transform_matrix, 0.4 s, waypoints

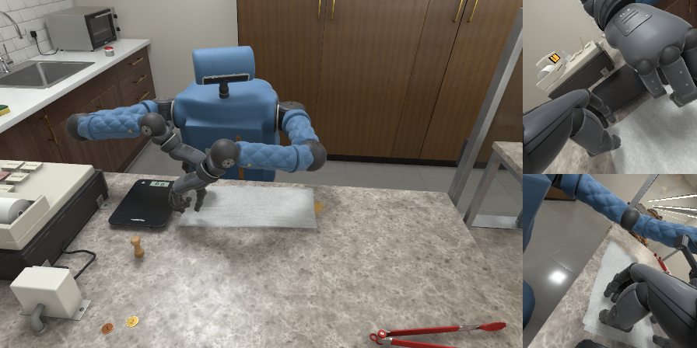R 464 -24 946, 0 5 -100, 10 99 5, 23, tips 17 27 123, 25 67 125, 6 67 124, -13 40 67. L 599 -16 946, 0 -5 -100, -6 100 -5, 23, tips 17 -28 124, 25 -67 125, 6 -67 125, -13 -40 67. Camera 1308 266 1552, -82 -9 -56, -11 99 0
right matrix: -0.995 0.102 0.001 0.464 0.102 0.993 0.053 -0.024 0.005 0.053 -0.999 0.946; gripper: 0.023; thumb: 0.017 0.027 0.123; index: 0.025 0.067 0.125; middle: 0.006 0.067 0.124; ring: -0.013 0.040 0.067
left matrix: -0.998 -0.064 -0.001 0.599 -0.064 0.997 -0.050 -0.016 0.004 -0.050 -0.999 0.946; gripper: 0.023; thumb: 0.017 -0.028 0.124; index: 0.025 -0.067 0.125; middle: 0.006 -0.067 0.125; ring: -0.013 -0.040 0.067

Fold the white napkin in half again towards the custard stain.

right matrix: -0.997 0.071 -0.001 0.466 0.071 0.997 0.036 -0.031 0.003 0.036 -0.999 0.918; gripper: 0.025; thumb: 0.017 0.026 0.123; index: 0.025 0.068 0.125; middle: 0.006 0.068 0.124
left matrix: -0.999 -0.049 0.001 0.606 -0.049 0.998 -0.029 -0.021 0.001 -0.029 -1.000 0.918; gripper: 0.025; thumb: 0.017 -0.026 0.124; index: 0.025 -0.068 0.125; middle: 0.006 -0.068 0.125; ring: -0.013 -0.041 0.067
